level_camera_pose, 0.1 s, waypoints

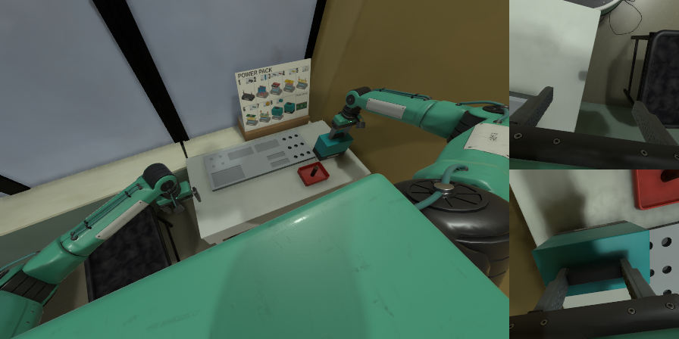R 416 616 614, 0 100 -1, -95 0 -31, 69. L -284 648 260, 0 100 0, -91 0 -41, 110. Base. Camera 1493, 0 83 55, 100 0 0
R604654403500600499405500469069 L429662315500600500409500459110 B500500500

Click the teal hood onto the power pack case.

R604655404499600499405499469060
